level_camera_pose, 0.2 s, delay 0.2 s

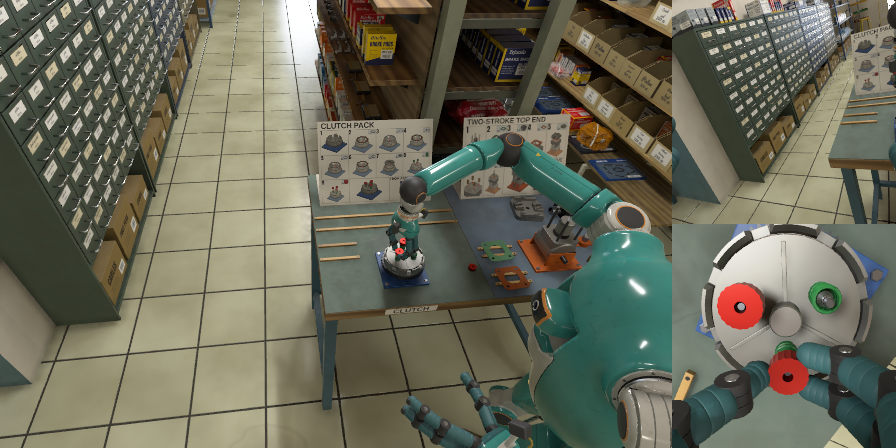R 222 904 822, -1 100 1, 62 2 -79, 15, tips 0 -16 145, 12 16 146, -12 16 146. L 202 674 291, -55 7 83, 79 36 50, 126, tips 0 75 145, 12 -74 147, -12 -74 147. Base. Camera 1011, 3 70 72, 100 -4 0
R555726456499600501562502421015t500500500i500500500m500500500 L550669323445507583579536550126t500500500i500500500m500500500 B500500500

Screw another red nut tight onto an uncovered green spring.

R556726456499600501478500402000t500506498i500495498m500494498 L550668323
